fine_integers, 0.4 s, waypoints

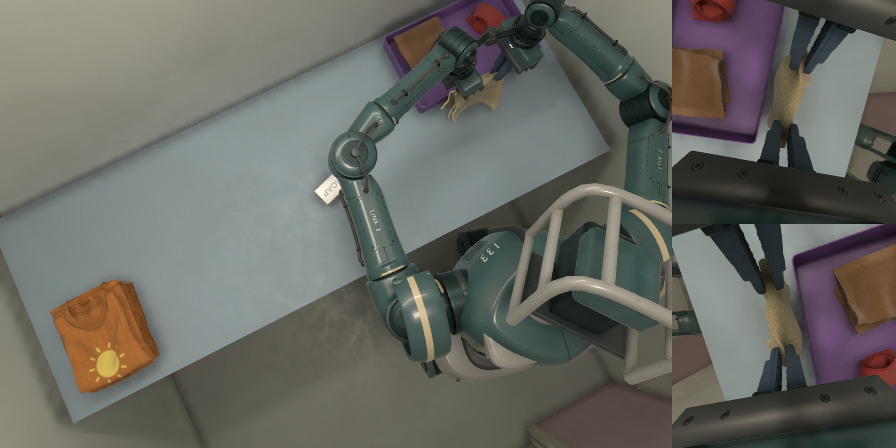R 521 -153 965, -16 17 -97, 97 20 -13, 8. L 505 -62 968, -6 -30 -95, -97 -21 13, 11. Base. Camera 129 351 2061, 13 -4 -99, -25 -97 0
52096,-15307,96516,-18447,-22410,-445,760,50525,-6183,96829,22408,-17669,1991,1063,0,0,0

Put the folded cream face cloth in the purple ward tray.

54284,-14849,94016,-18444,-22426,-541,468,52230,-5597,94329,22459,-17730,2015,503,4,6,0
